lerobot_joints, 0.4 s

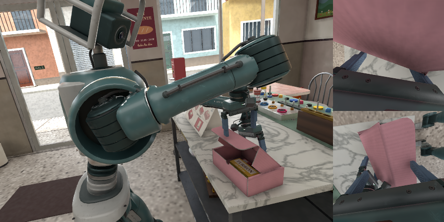R joints 108 13 -110 86 -74 74 -24, 483 -15 210, 5 2 -100, -100 -3 -5, 110. L joints 73 12 -86 51 -90 67 37, 594 39 55, 4 -31 -95, -2 95 -31, 110. Torso joints 444. Base. Camera 69 -612 530, 21 93 -30, 96 -25 -11
{"right_j1.pos": 107.5, "right_j2.pos": 13.4, "right_j3.pos": -110.1, "right_j4.pos": 86.3, "right_j5.pos": -73.8, "right_j6.pos": 73.7, "right_j7.pos": -23.5, "right_grip.pos": 100, "left_j1.pos": 72.8, "left_j2.pos": 12.0, "left_j3.pos": -85.8, "left_j4.pos": 50.5, "left_j5.pos": -89.9, "left_j6.pos": 66.8, "left_j7.pos": 36.5, "left_grip.pos": 100, "t1.pos": 444.0, "forward.pos": 0.0, "left.pos": 0.0, "turn_left.pos": 0.0}

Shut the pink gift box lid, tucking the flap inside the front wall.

{"right_j1.pos": 105.0, "right_j2.pos": 12.5, "right_j3.pos": -115.5, "right_j4.pos": 89.5, "right_j5.pos": -80.8, "right_j6.pos": 65.7, "right_j7.pos": -18.6, "right_grip.pos": 100, "left_j1.pos": 72.8, "left_j2.pos": 11.9, "left_j3.pos": -85.8, "left_j4.pos": 50.2, "left_j5.pos": -89.8, "left_j6.pos": 66.8, "left_j7.pos": 36.3, "left_grip.pos": 100, "t1.pos": 444.6, "forward.pos": 0.0, "left.pos": -0.1, "turn_left.pos": 0.0}
